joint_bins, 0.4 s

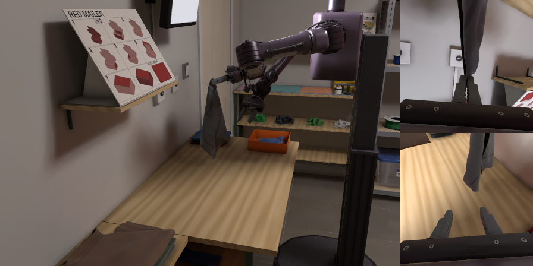R joints 64 59 -108 108 -9 0 54, 446 -82 980, 31 70 -64, 93 -37 4, 52. L joints 81 25 -110 109 20 -108 -84, 564 78 1198, 87 42 -26, -43 90 0, 3. Torso joints 905. Base. Camera 88 1701 1512, 30 -90 -32, -95 -31 -2

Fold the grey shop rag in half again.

95 110 126 142 188 63 131 131 128 128 128 128 128 128 128 1 128 128 128 128
